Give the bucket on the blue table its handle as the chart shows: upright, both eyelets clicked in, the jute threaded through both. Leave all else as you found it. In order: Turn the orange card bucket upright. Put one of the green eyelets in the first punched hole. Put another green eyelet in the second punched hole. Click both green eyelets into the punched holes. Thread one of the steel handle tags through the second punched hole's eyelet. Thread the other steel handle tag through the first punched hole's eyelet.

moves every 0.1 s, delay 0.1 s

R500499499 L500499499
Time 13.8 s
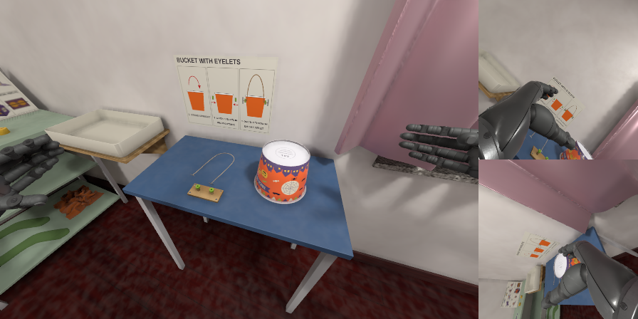C538 R580535308407496536532537587096t515488623i521606624m504606625r487607622l472604602e630591223 L422543298588489545546532417096t515512623i521394624m504394625r487393622l472396602e391617205 E502520

R500495498 L500495498
R500486497501500500500e501486495 L500487497501500500500e502491501
R499475496e501474491 L499477496e503482501
R499468495e502464488 L499469496e503474500
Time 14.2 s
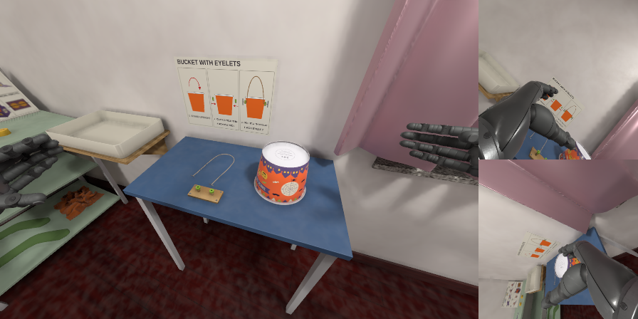C537 R580534309407496536532536588096t515488623i521606624m504606625r487607622l472604602e631592224 L422542299588489545546532417096t515512623i521394624m504394625r487393622l472396602e391619207 E502520

R499470497e503463489 L500470498e499472500
R500474500e502465490 L500473500500500500500e499473499
R500479502e501470491 L500478502e502475497
R500483503e499473490 L500483502e505478496
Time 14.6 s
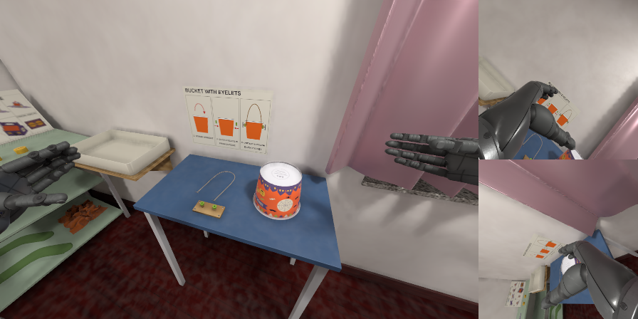C533 R580537317407496535532536588096t515488623i521606624m504606625r487607622l472604602e632591229 L422545308589488545546533418096t515512623i521394624m504394625r487393622l472396602e392622217 E502520

R500489503e499477490 L500489502499500500500e507482495
R500497502499500500500e500487493 L499496502
R500501501
L499501501
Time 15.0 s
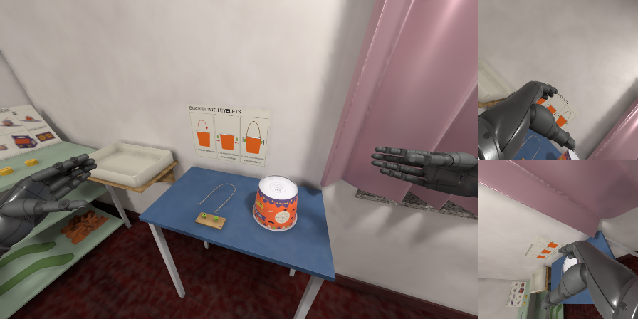C530 R581543324407496535532537588096t515488623i521606624m504606625r487607622l472604602e632592231 L422551314589489545546532417096t515512623i521394624m504394625r487393622l472396602e394624221 E502520

hold
hold
hold
B504503496
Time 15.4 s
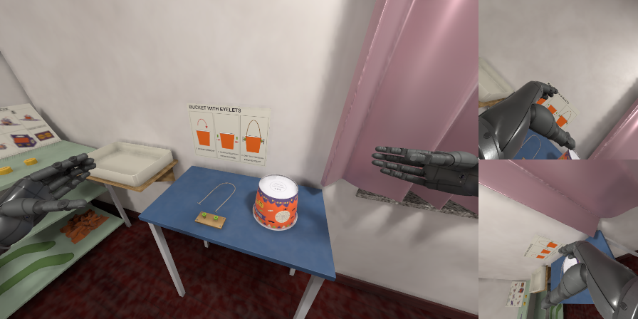C530 R581543324407496535532537587096t515488623i521606624m504606625r487607622l472604602e632591231 L422551314589489545546532417096t515512623i521394624m504394625r487393622l472396602e394624221 E502520

L500499500 B513511486
B525520473
B536529461
B545535453
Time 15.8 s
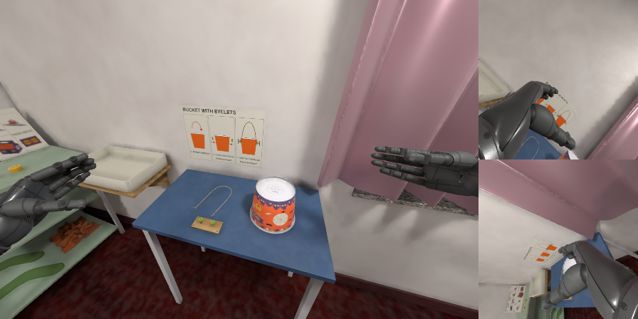C530 R580542324407496535532536588096t515488623i521606624m504606625r487607622l472604602e632592232 L422550315589489545546532417096t515512623i521394624m504394625r487393622l472396602e394624219 E502520

B549538449
B549537448
B546535451
B538530459
